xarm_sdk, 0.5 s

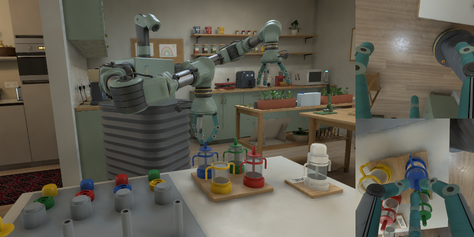R 437 -139 156, 0 0 -100, -20 98 0, 19, tips 0 -18 146, 15 9 146, -15 9 146. L 526 340 336, 0 0 -100, 0 -100 0, 142, tips 0 82 147, 71 -41 147, -71 -41 147. Base. Camera 858 -842 373, -60 78 -17, 80 60 -4
right.set_servo_cartesian([437.4, -138.9, 156.0, 179.9, 0.0, -168.8])
right.set_gripper_position(114)
right.move_thumb(0.0, -17.8, 145.9)
right.move_index(15.3, 8.5, 146.3)
right.move_middle(-14.9, 9.0, 146.4)
left.set_servo_cartesian([526.3, 340.1, 335.9, 179.9, 0.1, 0.0])
left.set_gripper_position(850)
left.move_thumb(0.0, 82.0, 146.6)
left.move_index(71.1, -41.0, 146.5)
left.move_middle(-71.1, -41.0, 146.5)
base.move(0.0, 0.0, 0.0)

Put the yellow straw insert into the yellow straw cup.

right.set_servo_cartesian([419.3, -245.2, 181.5, 179.9, 0.0, -177.5])
right.set_gripper_position(117)
right.move_thumb(0.0, -17.1, 146.0)
right.move_index(14.5, 7.9, 145.7)
right.move_middle(-15.3, 9.1, 146.6)
left.set_servo_cartesian([526.0, 339.3, 336.3, 180.0, 0.0, 0.0])
